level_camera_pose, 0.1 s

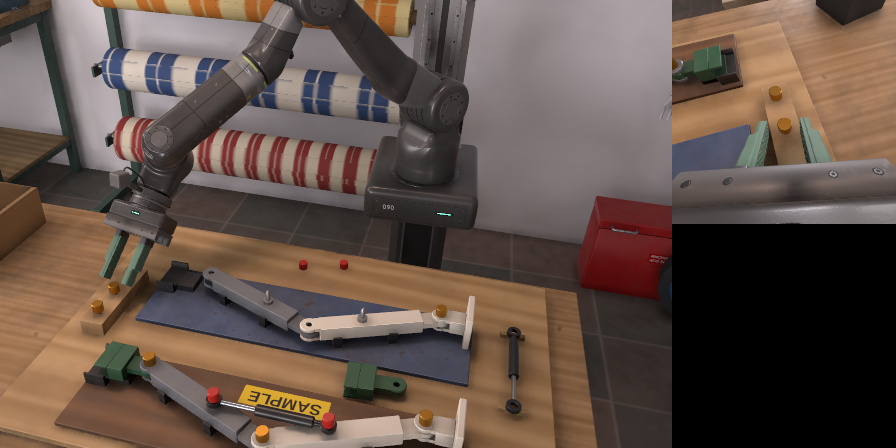R -349 650 816, -32 67 -67, -90 0 43, 36. Base. Camera 717, 2 55 84, 100 -3 0
R413663454468567433410500543036 B500500500

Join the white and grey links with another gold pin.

R412665452468567433410500543036
